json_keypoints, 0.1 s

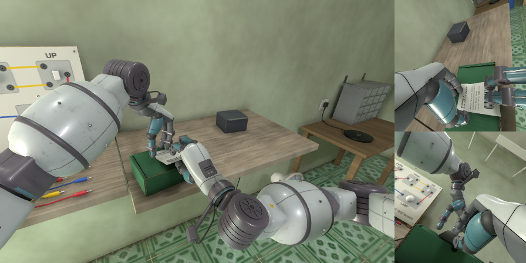R 740 30 923, 90 8 -42, 42 4 91, 18, tips 21 37 153, 30 76 154, 6 76 154. L 831 59 913, -10 12 -99, -65 75 16, 50, tips 21 -23 153, 30 -92 154, 6 -94 155. Base. Camera 298 191 1250, 79 -40 -46, -44 -90 2
{"right": {"points": [631.4, 20.3, 973.3, 731.8, 29.2, 905.4, 747.8, 30.8, 940.1], "thumb": [21.1, 37.1, 153.0], "index": [29.6, 75.6, 154.1], "middle": [5.9, 75.9, 154.1]}, "left": {"points": [843.6, 44.7, 1031.1, 808.6, 85.3, 918.1, 853.8, 33.0, 907.0], "thumb": [21.4, -22.8, 153.4], "index": [29.8, -92.5, 154.4], "middle": [5.9, -93.8, 154.6]}, "base": [0.0, 0.0, 0.000]}

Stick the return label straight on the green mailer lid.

{"right": {"points": [629.6, 20.1, 972.6, 730.4, 29.1, 905.8, 744.9, 30.5, 936.5], "thumb": [21.1, 41.1, 152.2], "index": [29.6, 75.7, 154.1], "middle": [6.0, 75.3, 154.1]}, "left": {"points": [847.6, 44.6, 1018.0, 808.2, 90.6, 907.4, 858.7, 33.1, 892.9], "thumb": [21.3, -22.3, 153.4], "index": [28.9, -104.4, 155.4], "middle": [6.0, -97.0, 155.7]}, "base": [0.2, 0.0, 0.000]}
